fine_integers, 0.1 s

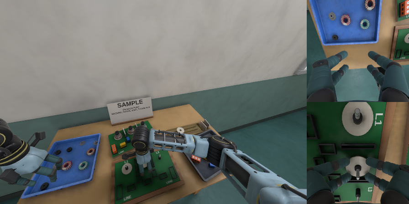R 391 -14 16, 0 0 -100, 99 11 0, 28, tips 19 -22 109, 19 22 109, -19 22 109, -19 -22 109. L 347 324 175, 0 0 -100, 0 -100 0, 44, tips 19 30 131, 19 -30 131, -19 -30 131, -19 31 131. Base. Camera 139 -15 588, 80 -15 -58, -19 -98 0
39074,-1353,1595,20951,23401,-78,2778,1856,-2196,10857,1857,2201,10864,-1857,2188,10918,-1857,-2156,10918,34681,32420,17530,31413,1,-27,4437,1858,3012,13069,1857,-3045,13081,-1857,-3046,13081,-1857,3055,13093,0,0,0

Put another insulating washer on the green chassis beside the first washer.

39142,-1368,747,20957,23394,-37,1290,1857,-1804,10679,1857,1609,10578,-1857,1489,10585,-1857,-1467,10590,34676,32432,17527,31424,0,-5,4449,1858,3034,13073,1857,-2982,13101,-1857,-2982,13101,-1857,3043,13081,-5,6,0
